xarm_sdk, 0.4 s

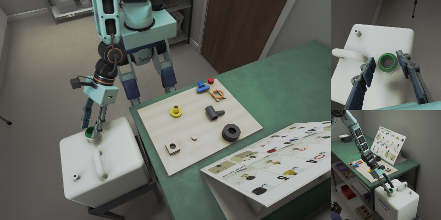R 440 -343 58, 29 -57 -77, -90 -44 -1, 54. Base. Camera 842 -203 597, -54 21 -81, 40 92 -3
arm.set_servo_cartesian([440.1, -342.8, 58.2, -179.3, -39.6, -64.2])
arm.set_gripper_position(330)
base.move(0.0, 0.0, 0.0)

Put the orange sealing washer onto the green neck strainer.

arm.set_servo_cartesian([440.5, -330.1, 82.3, -179.3, -39.6, -63.2])
arm.set_gripper_position(404)
